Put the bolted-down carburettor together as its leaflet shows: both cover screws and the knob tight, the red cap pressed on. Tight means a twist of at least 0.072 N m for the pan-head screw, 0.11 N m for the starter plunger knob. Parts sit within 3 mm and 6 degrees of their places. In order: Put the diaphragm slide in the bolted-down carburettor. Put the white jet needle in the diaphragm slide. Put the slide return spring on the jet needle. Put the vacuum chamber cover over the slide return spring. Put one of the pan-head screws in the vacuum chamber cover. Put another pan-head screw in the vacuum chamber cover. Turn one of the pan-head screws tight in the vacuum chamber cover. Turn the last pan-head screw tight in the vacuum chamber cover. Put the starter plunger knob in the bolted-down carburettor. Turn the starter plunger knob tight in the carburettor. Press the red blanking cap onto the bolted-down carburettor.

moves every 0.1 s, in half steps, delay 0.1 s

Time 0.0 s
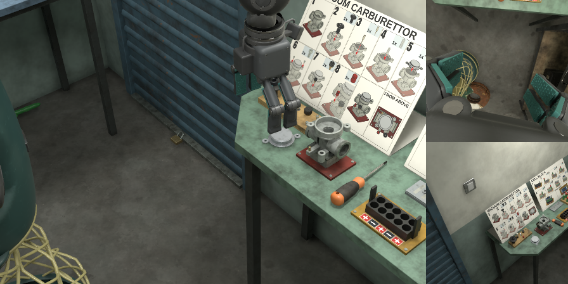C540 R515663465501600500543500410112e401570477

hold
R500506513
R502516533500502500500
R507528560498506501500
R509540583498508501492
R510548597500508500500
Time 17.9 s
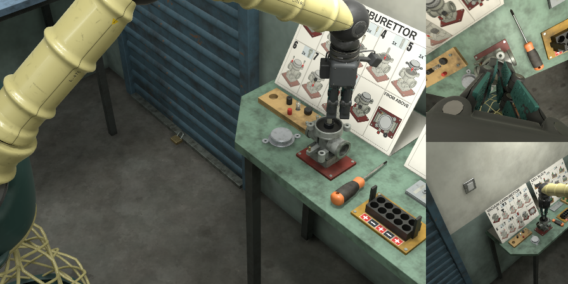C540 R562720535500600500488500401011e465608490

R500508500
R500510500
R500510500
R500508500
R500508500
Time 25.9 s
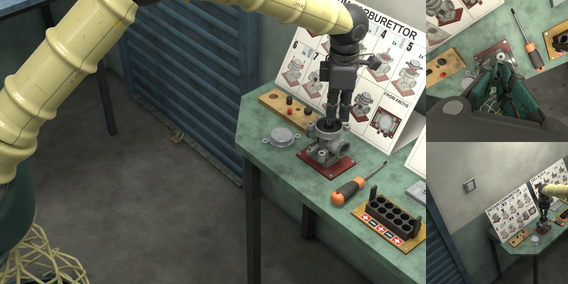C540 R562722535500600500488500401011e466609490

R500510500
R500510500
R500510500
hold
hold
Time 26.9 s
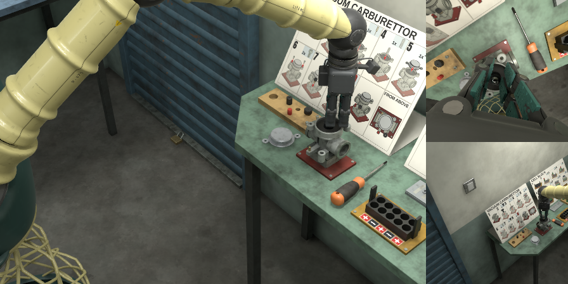C540 R562725535501600500488500401022e467609491

R497484502
R490470507
R465466524
R438476541
R423496555500496500500
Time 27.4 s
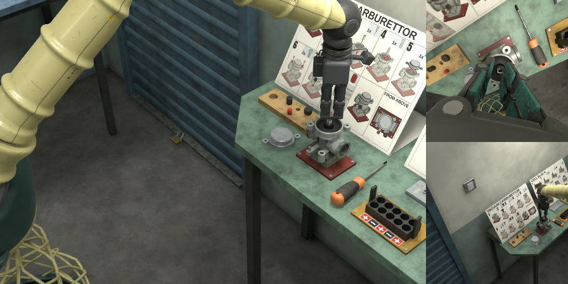C540 R557720539501600500488500401022e463606491

R419516558500490500515
R423542555500480500500
R430562547501470502536
R444578539500466503500
R459588528501468502524e527530512
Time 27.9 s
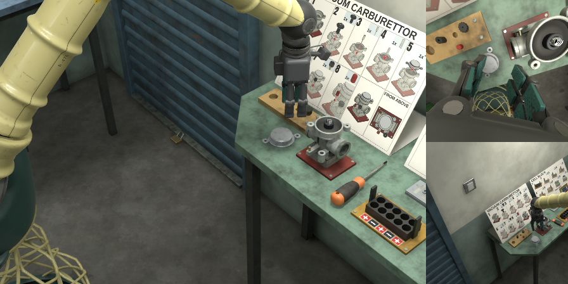C540 R537729553501600500505500400059e455601499

R473586518500480500500e530534510
R486572508500492500500e527532512
R495552504e520524513
R498532501e512516509
R500514500
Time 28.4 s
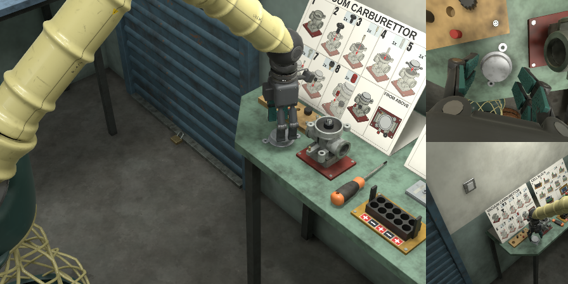C540 R532748556500600500518500402073e461609503

hold
hold
R498508501
R497518502501500502500
R498520501
R500514500
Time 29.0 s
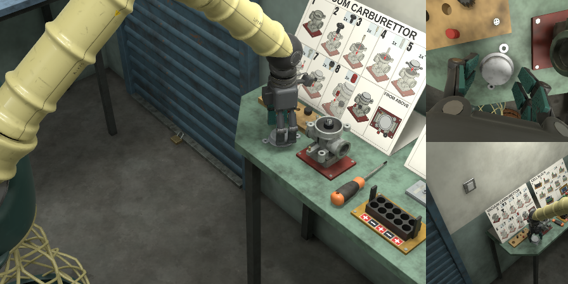C540 R532751557500600500518500402073e463611504

hold
hold
R500500500500500500460
R500500500500500500460
R500500500500500500460
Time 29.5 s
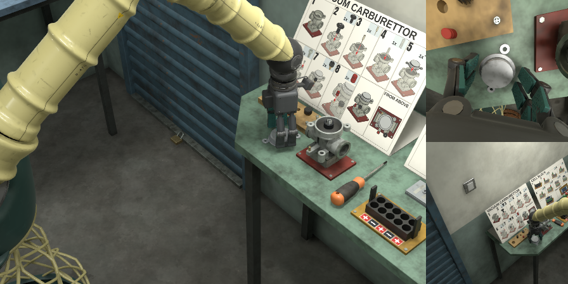C540 R532753557500600500518500402070e464612504

R498500501500500500460
R500496500500500500490
R500476500500500500490
R500450500500500500490
R503420498499506498500
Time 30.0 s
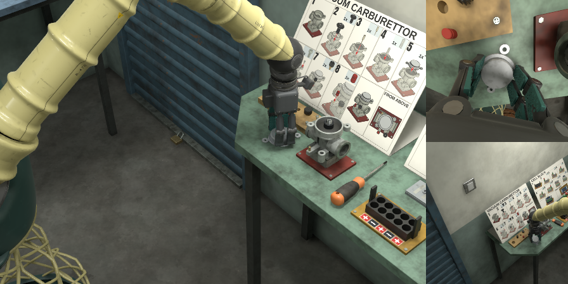C540 R532752557499600500518500402053e463612503

R510402493500512500500
R523394480500516500500
R539400469500520500500
R557418455500522500500
R569438446498522501500
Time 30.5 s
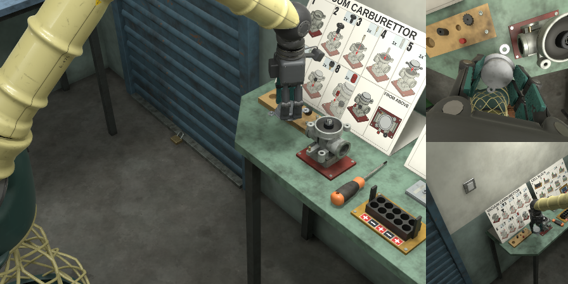C540 R537727552500600501506501400053e455601497

R579464439498520501500
R579486439500516500500
R560508453500512500500
R537520470499508498500
R516524488
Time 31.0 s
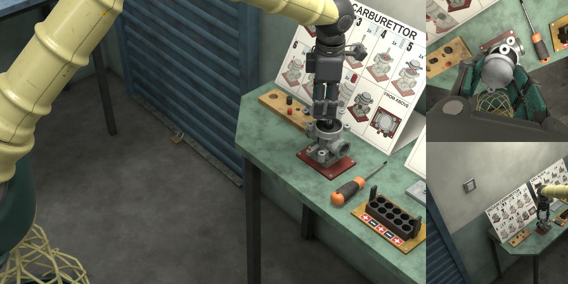C540 R556719537499600501490501401053e461604490

R503524498
R499514498
hold
hold
hold
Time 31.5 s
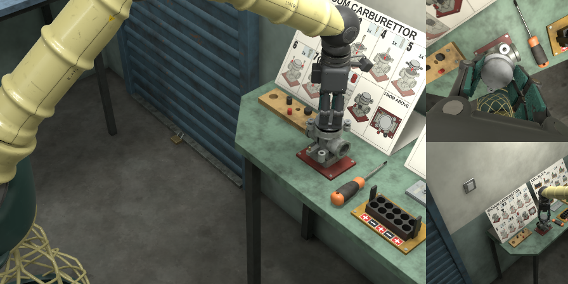C540 R558723536500600500488500401053e463606491

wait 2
R500500500
hold
R500504503
R498506501
R500508500e507504492
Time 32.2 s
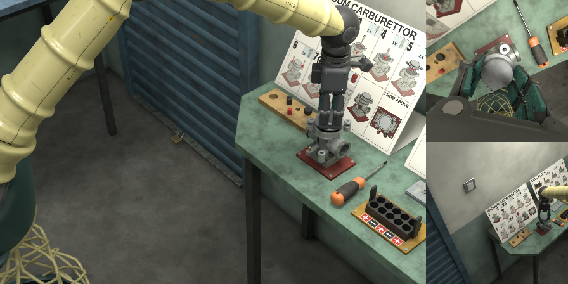C540 R558724536500600500488500401053e464607491

R500510500e507504492
R500508500e505502496
Re502500499
R498498501
hold
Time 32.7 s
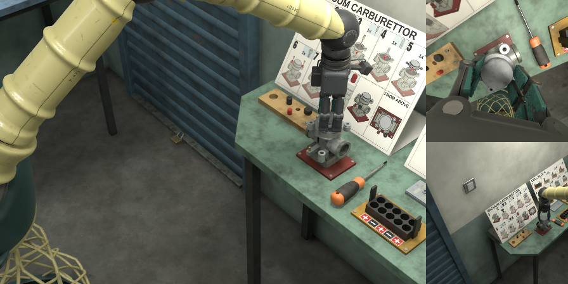C540 R558725536500600500488500401053e465607490

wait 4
R500500500500500500515
hold
hold
hold
R498496501
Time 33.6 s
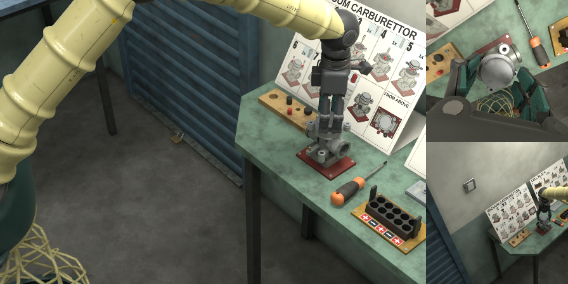C540 R558725536500600500488500401068e465607490

R498482501
R498466507500502500496
R496460528500506500500
R491466554500510500473
R487490577500514500500
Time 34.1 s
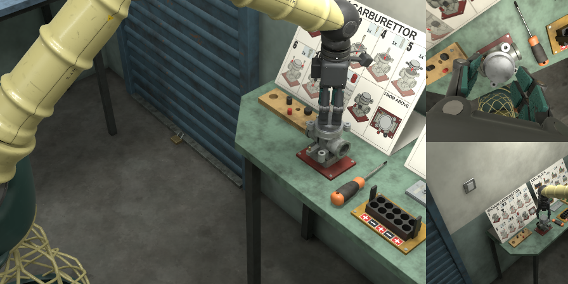C540 R558720538500600500486500401064e463606491

R486516588500518500468
R487546582500520500500
R489568568500520500500
R493582548500520500500
R494588532502518499500
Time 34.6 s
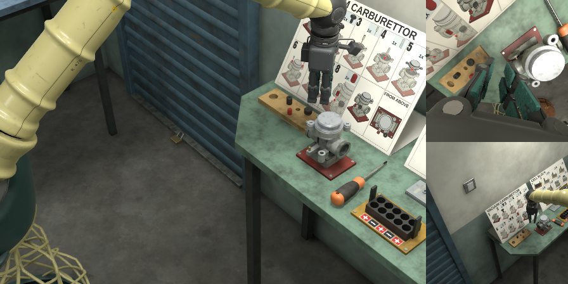C540 R554726559500600500470500405021e462612508

R496580518502514499500
R496564508502510499500
R498540501502506499500
R499524498500504500500
R500510500
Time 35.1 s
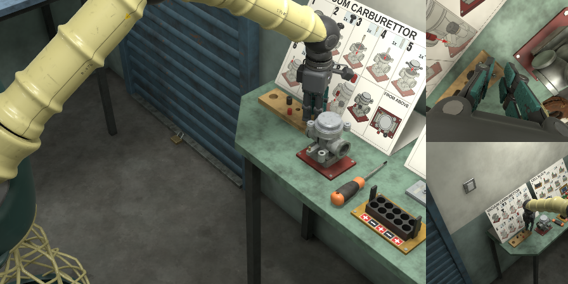C540 R554745564500600500459500409021e465622515

hold
hold
hold
hold
R503510500
R503518500
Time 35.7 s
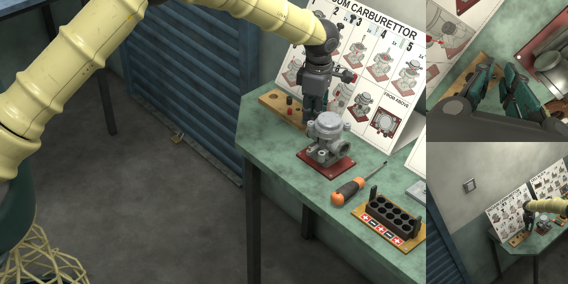C540 R554747564500600500458500409021e466622516

R502520499
R500514500
R498506501
hold
R499500498500500500479
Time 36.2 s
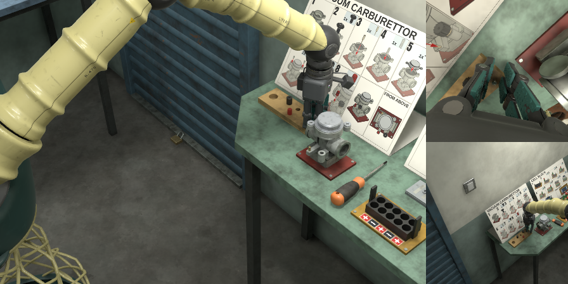C540 R554750564500600500458500409021e467625516

hold
hold
hold
R498496501
R500480500500498500500
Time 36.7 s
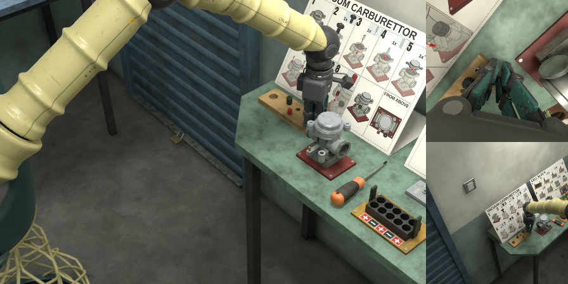C540 R554751563500600500458500409008e467625516

R502458499
R506430491500492500500
R513412480500488500500
R524408465500484500500
R531418452500482500500
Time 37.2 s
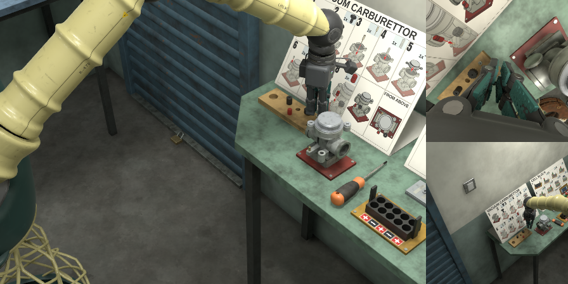C540 R555737561500600500463500407008e464618512

R540430440500482500500
R546438431500480500500e519486436
R548454424498480501500e527498435
R551472422498484501500
R544500435500488500500
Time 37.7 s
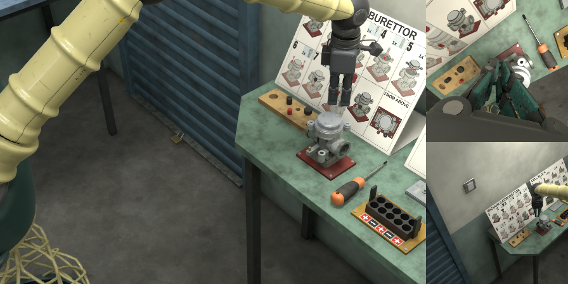C540 R566718545500600500481500402008e467613496

R531520454500490500500
R515528476
R507524492499498498500
R500512500
hold
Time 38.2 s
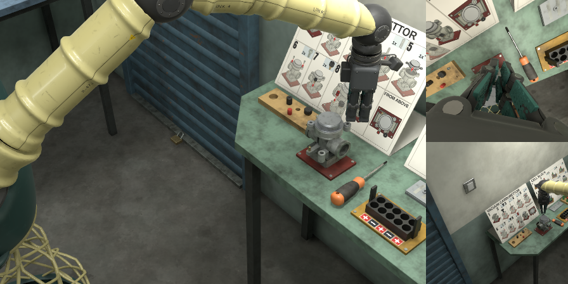C540 R574722534500600500488500401008e473616490

hold
hold
R500500500
R500500500
R500502500
R501504502
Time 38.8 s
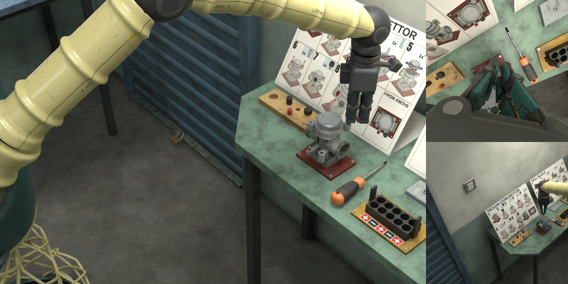C540 R573723534500600500488500401008e473616490

R500508500
R500508500
R500508500
R498508501
R498510501
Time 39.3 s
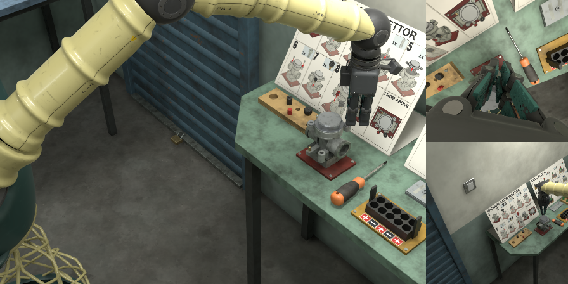C540 R574725534500600500488500401008e474617490

R500500500
hold
hold
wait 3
R498496501
R498494501
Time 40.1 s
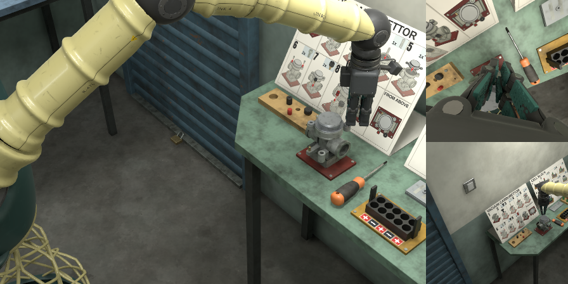C540 R574725534500600500488500401008e474617490

hold
hold
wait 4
R500504500
R500506500
R500508500
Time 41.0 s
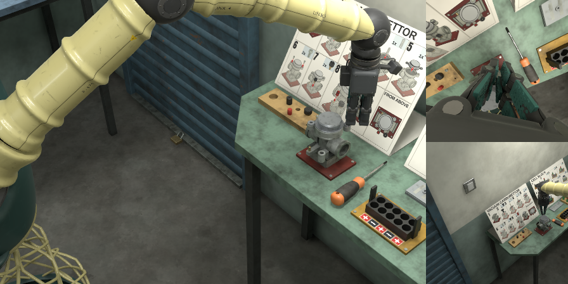C540 R574725534500600500488500401008e473617490

R500508500
hold
R500500500
hold
hold
hold
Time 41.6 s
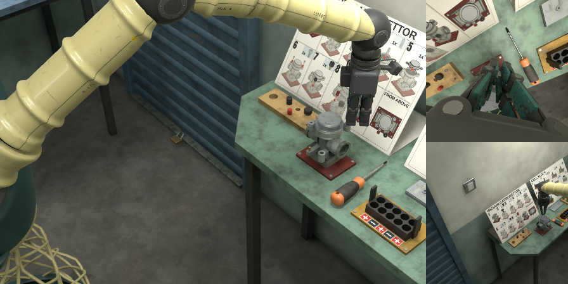C540 R574725534500600500488500401008e474617490

hold
hold
R498498501
R498494501
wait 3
R500500500
hold
R500500500
R500504500
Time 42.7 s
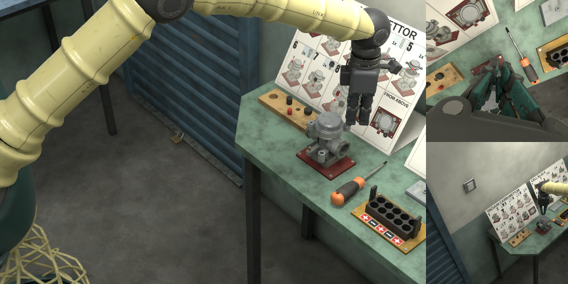C540 R574724534500600500488500401008e473617490

R500508500
R500508500
R500510500
R500500500
hold
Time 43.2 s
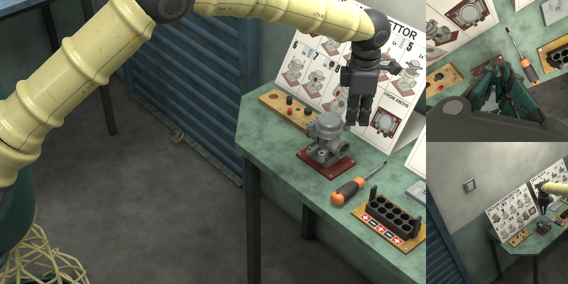C540 R574725534500600500488500401008e474618490

hold
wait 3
R500498500
R500494500
hold
hold
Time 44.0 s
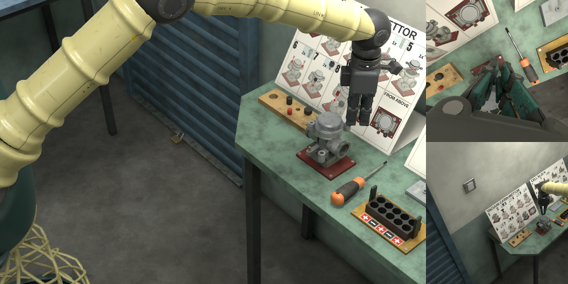C540 R574724534500600500488500401008e473617490

hold
R498500501
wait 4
R500504500
R500508500
R498508501
R498508501
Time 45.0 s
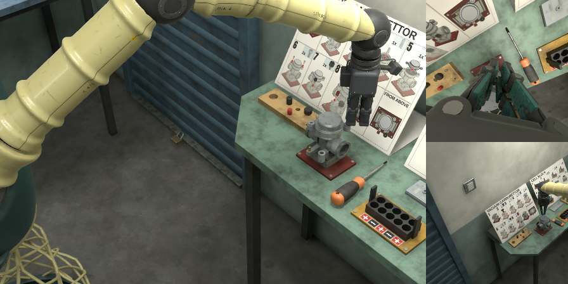C540 R574725534500600500488500401008e474618490

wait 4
R500508500
hold
R499508498
R497508500
hold
R497506502
R500508503
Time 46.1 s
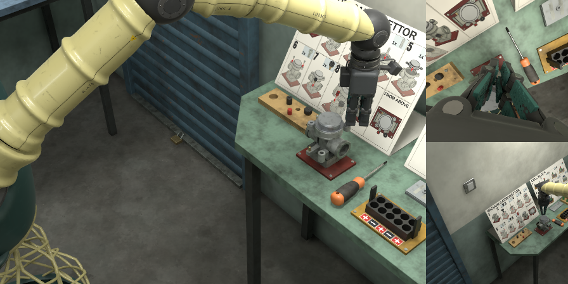C540 R574725534500600500488500401008e474617490

hold
R502506503
R502508503
R504508502
R506508501
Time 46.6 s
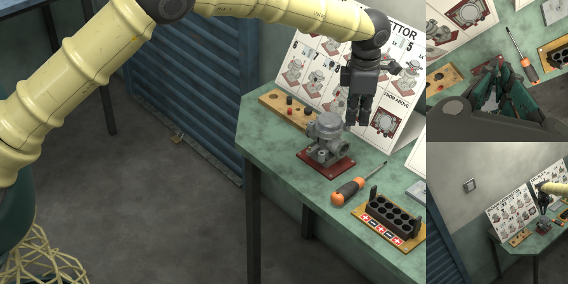C540 R574725534499600500488500401008e474618491

R502506499
R499506498
hold
R498508501500498500500
hold
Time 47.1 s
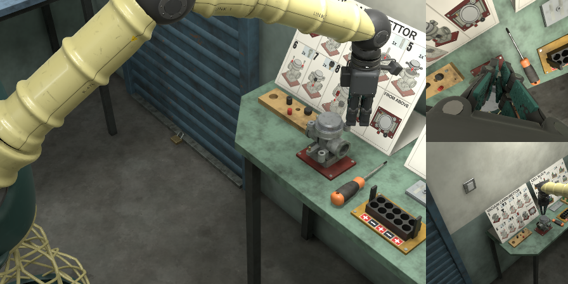C540 R574725534500600500488500401008e474618490

R499508498
R500506497
R499508496
R498508494
hold
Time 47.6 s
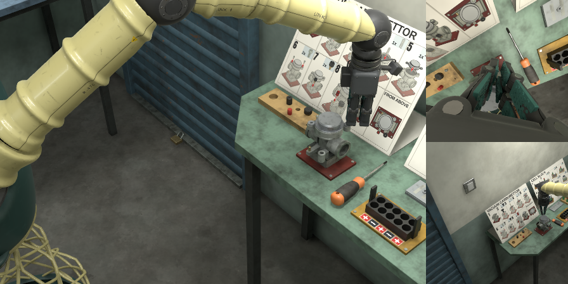C540 R574725534500600501489501401008e474618490

R500506500
R501508502
R501508502499502498500
hold
hold
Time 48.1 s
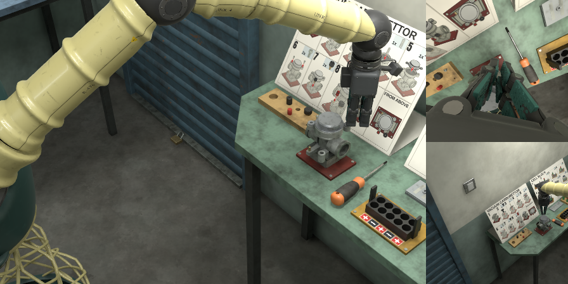C540 R574725533500600500488500401008e474618490

R500508500
R497508500
R496506501
hold
R495508504
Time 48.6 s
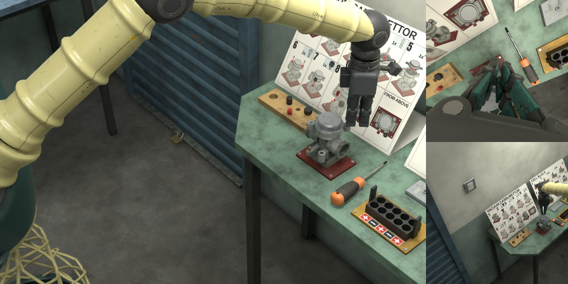C540 R574725533500600500488500401008e473617490

R495508504
R496508505
R498502501
R500502500
hold
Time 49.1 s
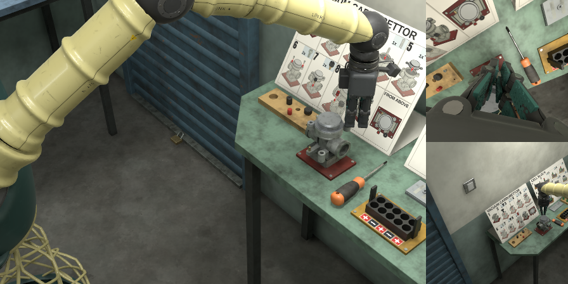C540 R573726534500600500488500401008e473617491

R500504500
R500506500
hold
R498508501
R498508501501500502500
hold
R500508500
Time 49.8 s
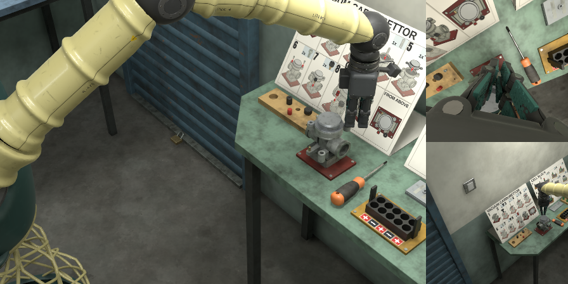C540 R573726534500600500488500401008e474618490

R500508500498500501500
R500500500500500500500
hold
hold
hold
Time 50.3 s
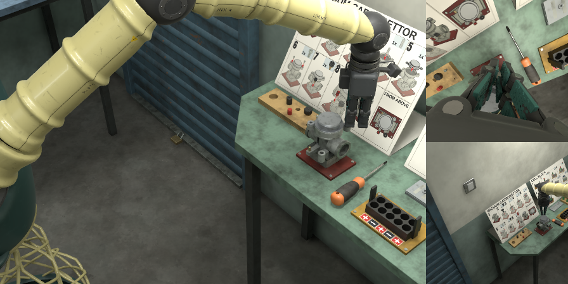C540 R573726534499600500488500401008e474618490

hold
R500500500500500500514
R500498503499500498507
R498484504499494498500
R494468512500484500503
R480462537500462500500
R466468565500436500512
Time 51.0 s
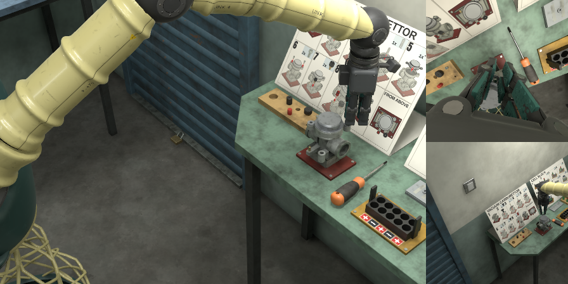C540 R573723535500600500493500400015e473616490

R456486585500416500500
R456506588500404500506
R459532583500398500500
R465550574501398502500
R470570560501400502500
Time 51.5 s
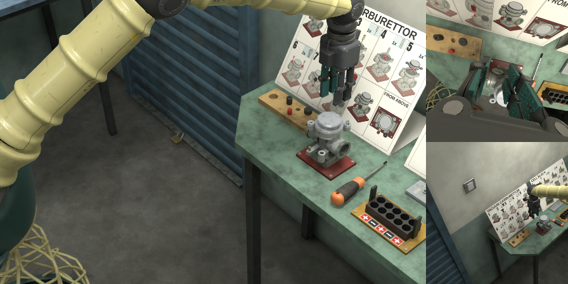C540 R563722555500600499565499424033e473617492

R476582545503404500500e540550490
R484584529503418500500e540552487
R492574513501438502500e533546490
R495554506500462500500e522534493
R498534504502480499500e512520496
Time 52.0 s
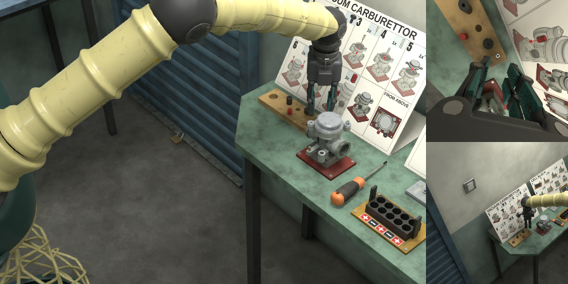C540 R557742566499600500600501495033e482630491

R498514501e506508498
hold
hold
R500500500
R500502500500500500489
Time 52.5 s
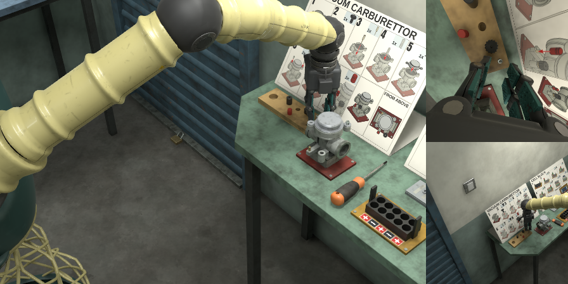C540 R557747567500600500600500504033e484632491

R499510498
R499516498
R500518500
R500514500
R498508501
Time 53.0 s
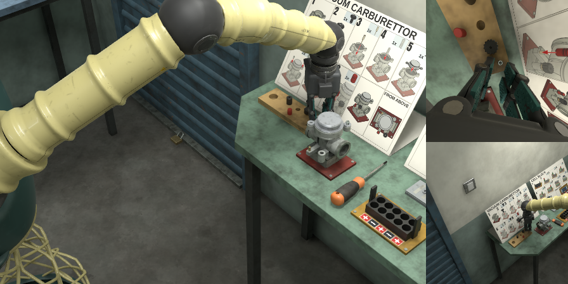C540 R557750567500600500600500504022e484634491

R498502501500500500478
hold
hold
hold
R500496500500502500500
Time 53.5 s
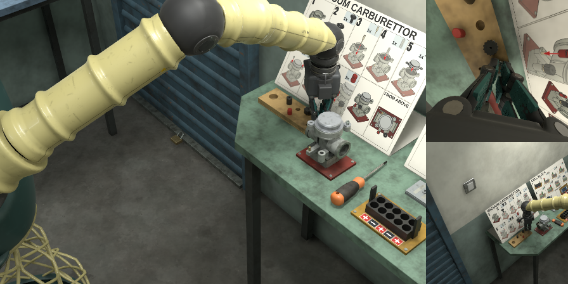C540 R557751567500600500600500504008e485634491

R500480500500506500500
R499458498500516500500
R494432489499544498500
R490414480499572498500
R482414469498588501500
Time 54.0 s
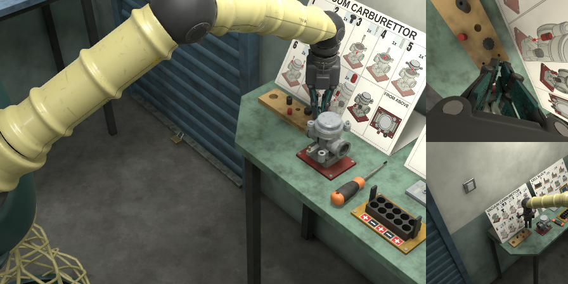C540 R557740565501600500598499480008e481628491

R476424458498596501500
R476438448498598501500
R473448443498598501500
R468458434498598501500e440438497
R463468428498594501500
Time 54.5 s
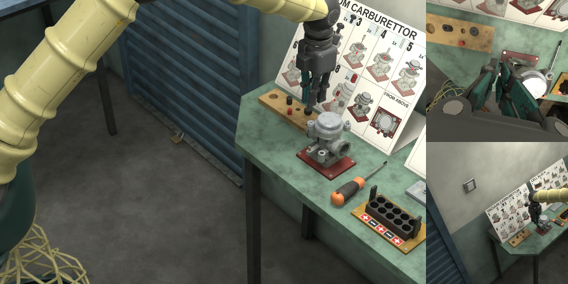C540 R550722552500600500545500411008e465608492

R465486429498580501500
R470502440498562501500
R484516465498536501500
R494520485498516501500
R499514496499506498500
